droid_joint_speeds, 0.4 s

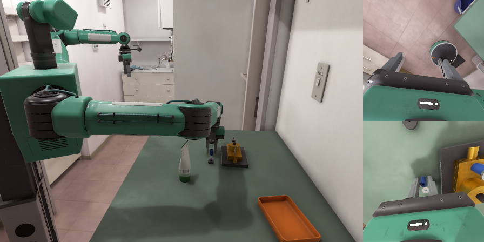R joints 87 22 -101 75 -90 78 -6, 683 -100 1026, 0 -2 -100, 86 -51 1, 23. L joints 11 120 -5 109 120 -87 14, 419 525 1318, 0 0 -100, 0 -100 0, 110. Torso joints 778. Base. Camera 189 -931 1546, 35 86 -36, 92 -38 -1

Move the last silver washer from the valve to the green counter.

[0.04, 0.01, 0.02, 0.02, 0.02, 0.04, 0.01, 0.79, 0.00, 0.00, 0.00, 0.00, 0.00, 0.00, 0.00, 0.00, 0.000, 0.000, 0.000, 0.000]
